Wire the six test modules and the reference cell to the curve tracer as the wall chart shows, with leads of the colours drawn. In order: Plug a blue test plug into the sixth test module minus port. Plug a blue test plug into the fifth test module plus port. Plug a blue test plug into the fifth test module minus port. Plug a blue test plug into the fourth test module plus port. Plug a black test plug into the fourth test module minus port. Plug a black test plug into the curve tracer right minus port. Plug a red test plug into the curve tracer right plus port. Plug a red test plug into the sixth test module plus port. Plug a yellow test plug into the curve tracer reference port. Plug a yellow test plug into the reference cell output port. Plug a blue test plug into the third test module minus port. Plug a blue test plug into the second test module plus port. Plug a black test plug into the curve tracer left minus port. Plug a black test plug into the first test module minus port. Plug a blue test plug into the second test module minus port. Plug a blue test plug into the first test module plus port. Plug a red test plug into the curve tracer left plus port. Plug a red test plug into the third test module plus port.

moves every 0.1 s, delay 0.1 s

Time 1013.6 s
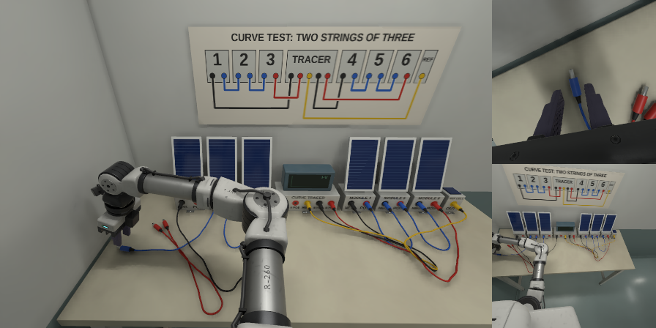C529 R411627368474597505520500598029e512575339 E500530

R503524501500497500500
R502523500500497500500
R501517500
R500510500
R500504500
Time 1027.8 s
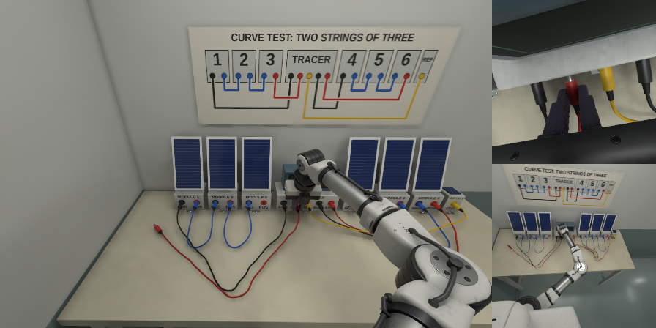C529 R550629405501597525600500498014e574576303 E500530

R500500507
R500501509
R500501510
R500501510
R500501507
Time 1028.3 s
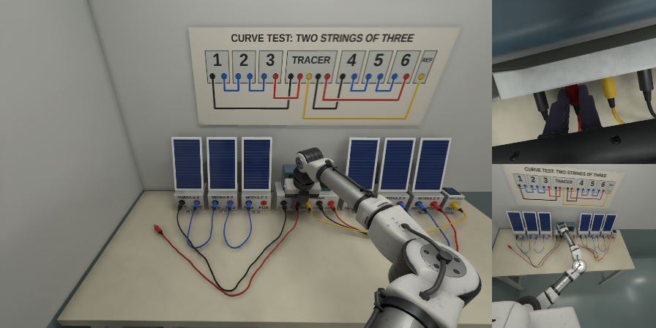C529 R550629407501597524600500498014e573575306 E500530

R500501506
R500501504
R500501501
R500501499
hold
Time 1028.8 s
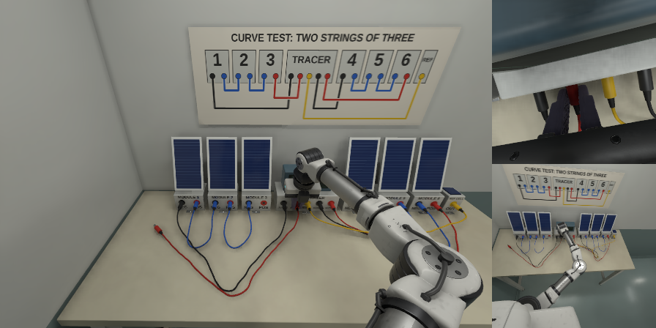C529 R550629406501597526600500498014e573575304 E500530

R500500499
hold
hold
R500500499500500501515
hold
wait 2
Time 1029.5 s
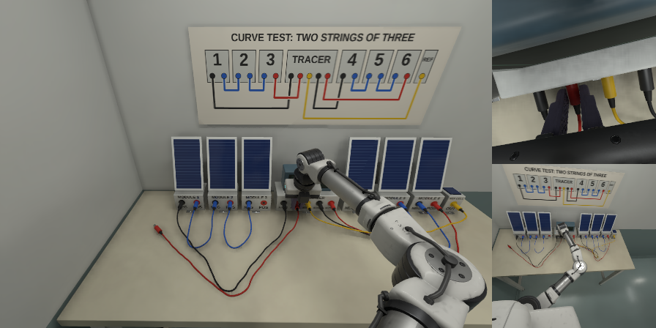C529 R550629406500596526600500498029e574576304 E500530

hold
hold
R499496499
R497485497
R488476494500499500500e500484498
R470476491500495499500
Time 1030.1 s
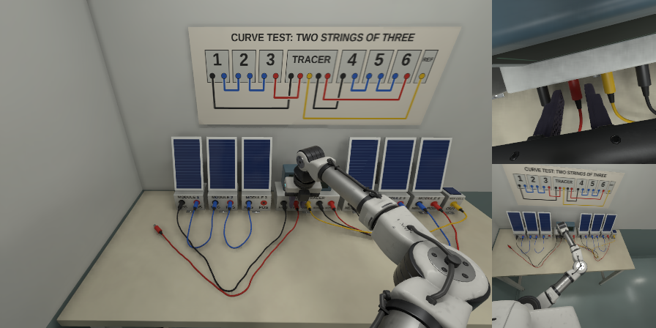C529 R548624405500596526600501498029e574572303 E500530

R451484489499492499500
R440492490499491500500e491494510
R437498491500490500500e488496514
R436500491500490500500e484497518
R435500490500489500500e483499518
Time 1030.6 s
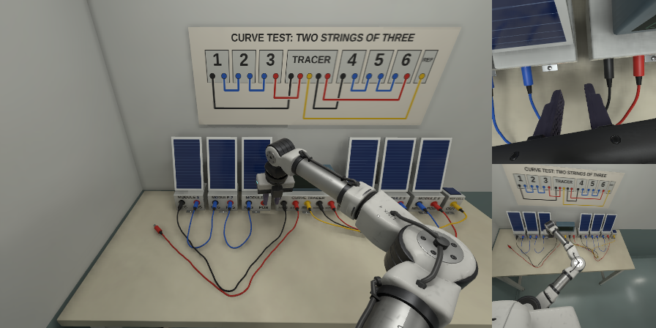C529 R518619400497597526599499515029e569569309 E500530

R435500490500489501500e480498520
R435500491500488501500e477499522
R435500491500488500500e474499523
R435500490500488500500e471501524
R436500490500488500500e469500523
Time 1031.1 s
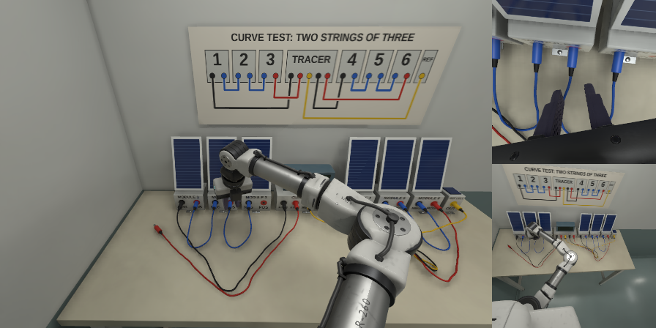C529 R484619395491597525594499535029e556568321 E500530

R436500491500488501500e467499522
R436500491500488501500e463499522
R436500491500488500500e459500522
R436500490500489500500e458502520
R438502491500489500500e456502518
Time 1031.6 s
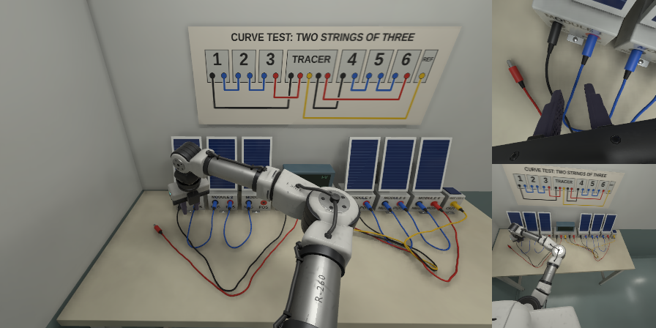C529 R451619391486597522584500554029e536568332 E500530

R443506492500490500500e460505514
R453511493500490500500e465507511
R466515495500491501500e476508507
R479513497500493501500
R491507499
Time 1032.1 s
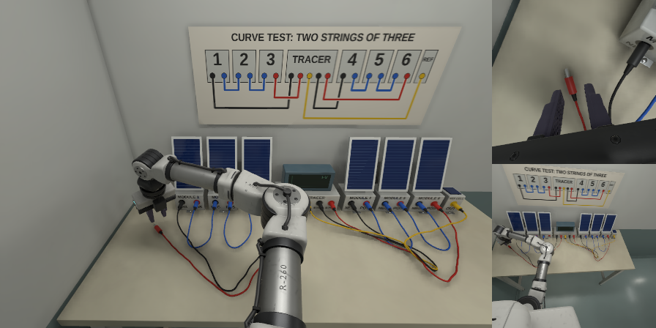C529 R429625388483597519574500567029e520571337 E500530

R498502500
hold
hold
R501509499500498500500
R502519498500496500500
R502525499
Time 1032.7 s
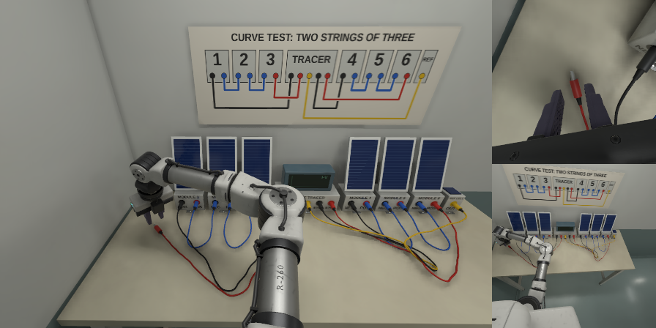C529 R429628388482597518572500569029e520574338 E500530

R502524500500498500500
R501519499
R500512499e500502500
R500506500e500498500
Re500498500
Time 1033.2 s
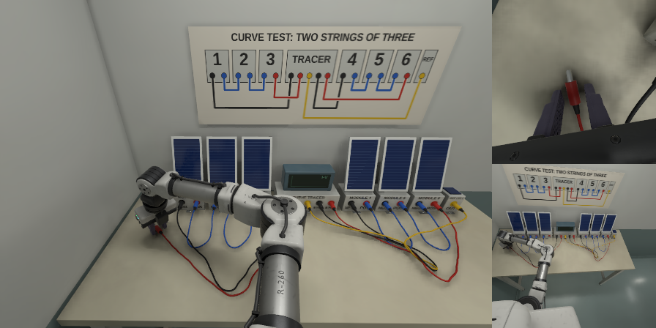C529 R429636387482597518571500571029e521577338 E500530

hold
R500500500500500500471
hold
hold
hold
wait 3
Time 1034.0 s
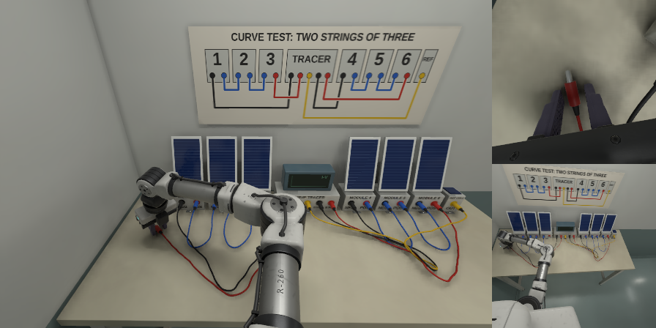C529 R429637387482597518571500571029e521577338 E500530

hold
hold
hold
hold
hold
R503486500500501500500
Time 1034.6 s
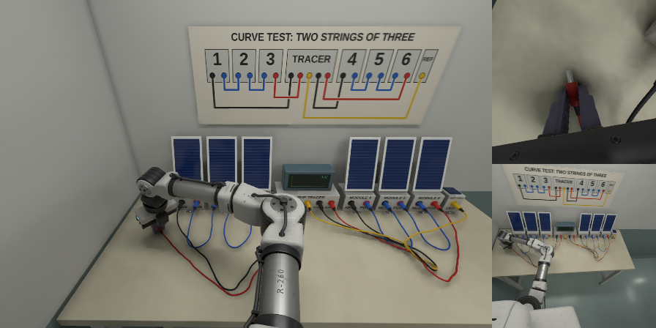C529 R429637387482597518571500571014e521577338 E500530

R508471501500503500500
R521459503500507500500
R534457505500511500500
R551470508500515500500e536481487
R563487508500516500500e544489483
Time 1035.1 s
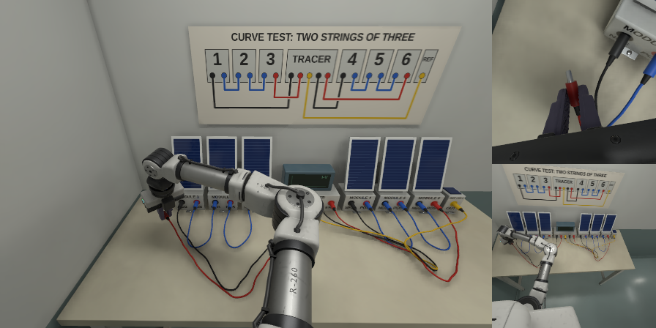C529 R443620389484596521580500559014e531569334 E500530

R569498510500517500500e546495480
R569500510499517500500e542498479
R569500510499518499500e541498476
R570500510500518499500e537499476
R570501510500518500500e535500475
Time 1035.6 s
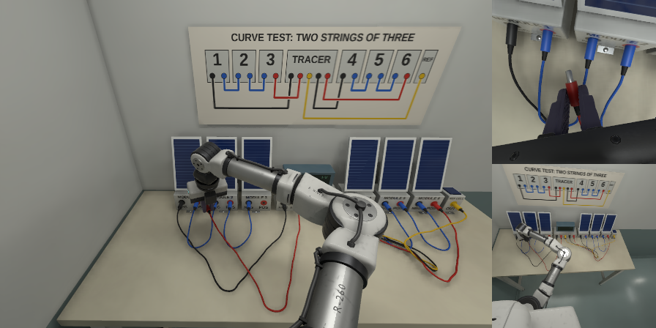C529 R479619394492596525595500531014e554567322 E500530

R569501510500517500500e531499475
R569500510500516500500e527501477
R567502510500515499500e523502479
R558510510500514500500e518504483
R544519510500511500500
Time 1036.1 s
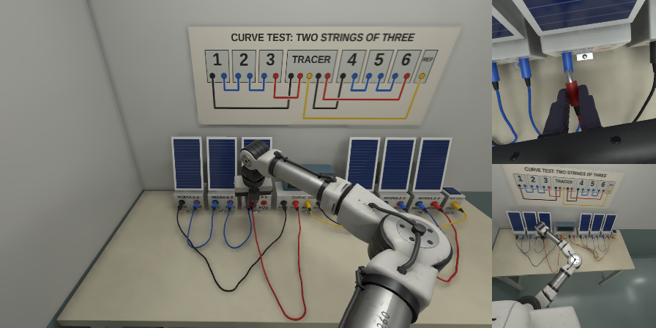C529 R513621399498596526600501504014e567568311 E500530

R525523509
R509520506500502499500
R501513503
R500504501
hold
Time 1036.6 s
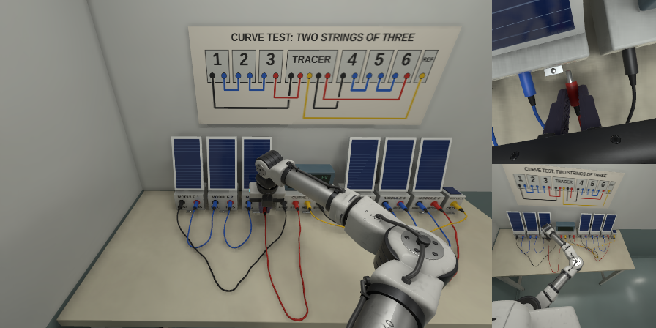C529 R520629401501597526600500498014e568573310 E500530

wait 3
R500500501
R500501503
R500501505
R500501505
R500500505
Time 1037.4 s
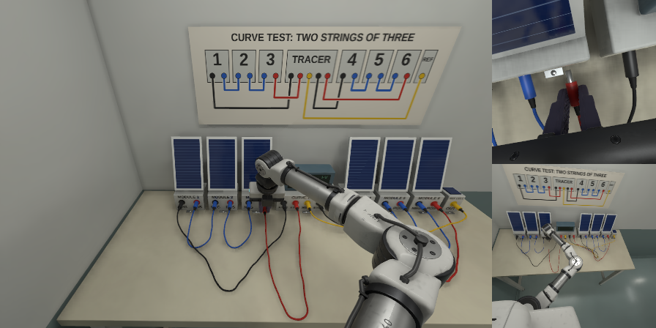C529 R520629403501597526600500498014e567573311 E500530

R500500506
R500500506
R500500506
R500500507
R500500508
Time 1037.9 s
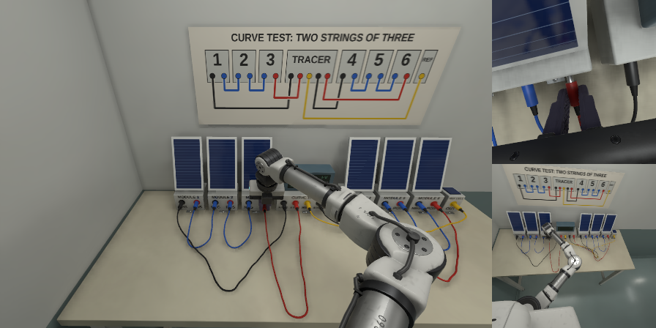C529 R520629405501597525600500498014e566574313 E500530

R500500508
R500500509
R500500510
R500501510e496498504
hold
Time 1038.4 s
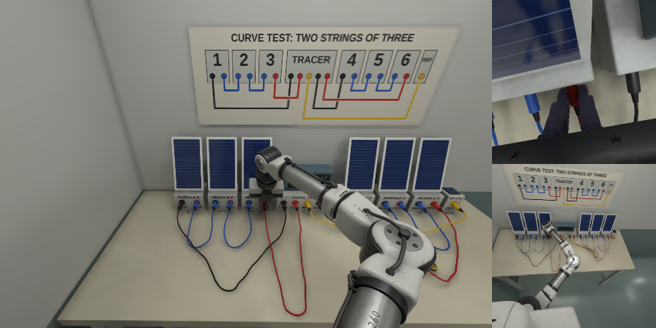C529 R520629407501597524600500498014e564573315 E500530

R500501506
R500501504
R500501501
R500500499
R500500499
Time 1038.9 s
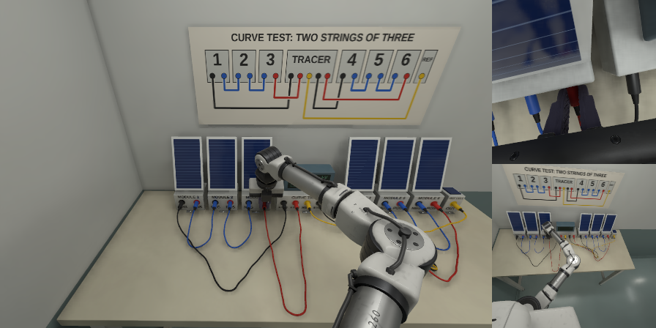C529 R520629407501597526600500498014e565573314 E500530

R500500499
hold
hold
R500500499500500500515
hold
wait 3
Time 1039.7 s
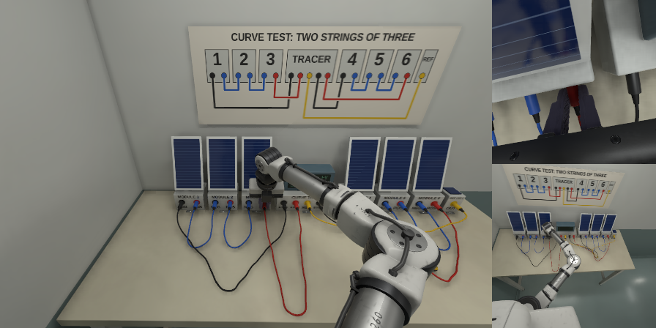C529 R520629407501596526600500498026e565573314 E500530

hold
R500495498500500500511
R500483495
R499471487e506485492
R498462473e511477485
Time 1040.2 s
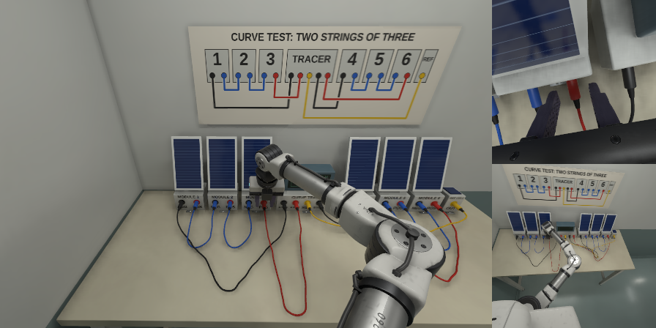C529 R520623404501596526600500498040e566570312 E500530

R496459458e518476475
R496461448e521478469
R496465445e520479467
R496468448e516482470
R496473454e512483473
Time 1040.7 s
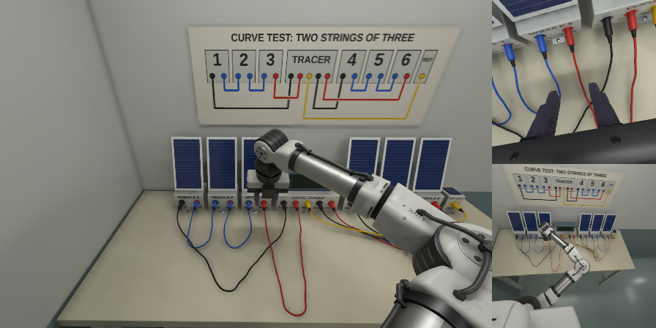C529 R518603380501596527600500498040e576559297 E500530

R497479464
R498486476
R499493489
R499499497
R500501500499500500500
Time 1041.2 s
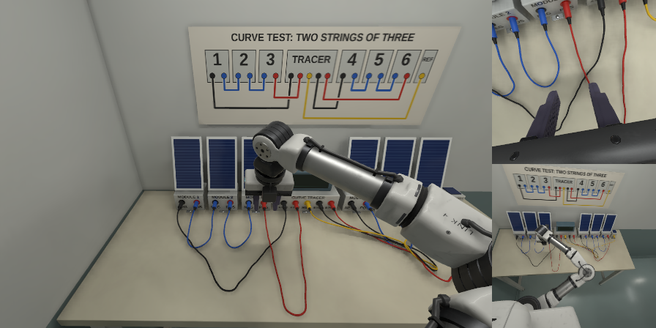C529 R517596369501596527600500498040e579555290 E500530

hold
hold
hold
hold
hold
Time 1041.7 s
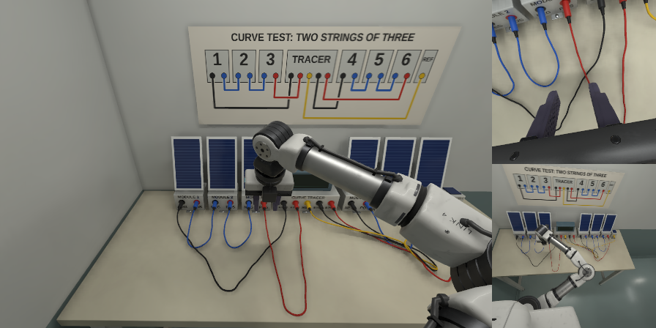C529 R517597369501597526600500498040e578555290 E500530

hold
hold
hold
hold
hold
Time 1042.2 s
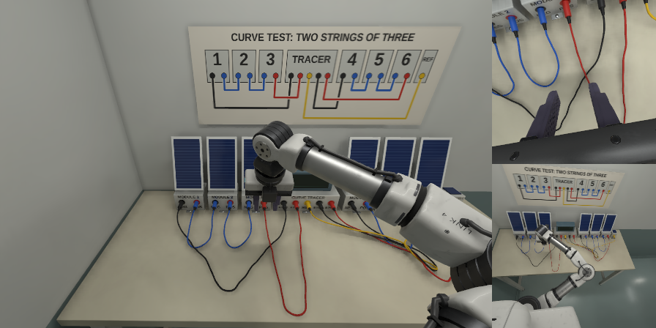C529 R517597369501597526600500498040e578555290 E500530

done
